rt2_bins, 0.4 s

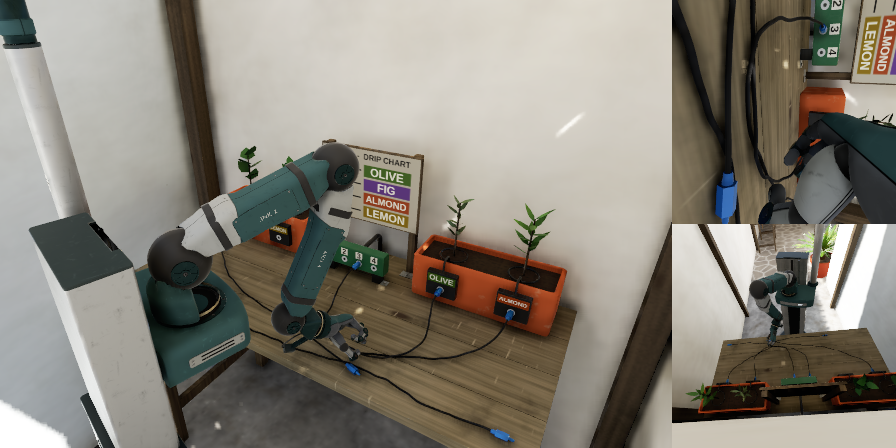R 419 -125 43, 35 -63 -69, 89 45 5, 15, tips 17 26 106, 17 68 108, 6 43 74. Base. Camera -192 -739 847, 58 67 -46, 75 -66 -1

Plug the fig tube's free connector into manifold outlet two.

0 132 127 124 134 134 125 214 128 128 128 128 128 128 128 128 128 128 128 128
